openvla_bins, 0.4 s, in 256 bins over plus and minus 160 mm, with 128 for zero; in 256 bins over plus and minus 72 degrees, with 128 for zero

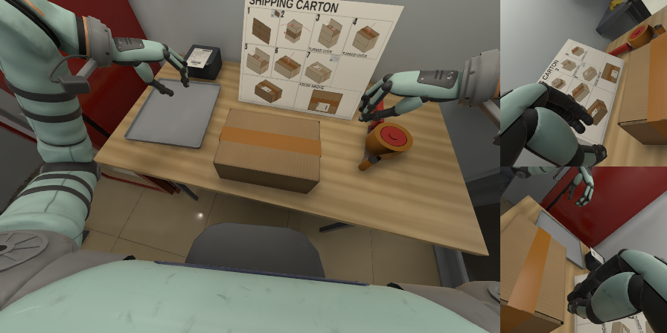R 224 -98 322, -20 30 93, -82 -58 1, 0, tips 12 35 104, 18 41 105, 4 41 105. L -159 -174 361, 24 31 92, -83 55 3, 25, tips 13 -20 104, 18 -58 105, 3 -58 105. Base. Camera 473, -1 -44 -90

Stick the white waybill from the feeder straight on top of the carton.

127 128 128 128 128 128 1 127 122 131 129 132 130 128 130 129 127 128 128 128 128 128 81 128 128 128 128 128 128 128 128 128 126 207 117
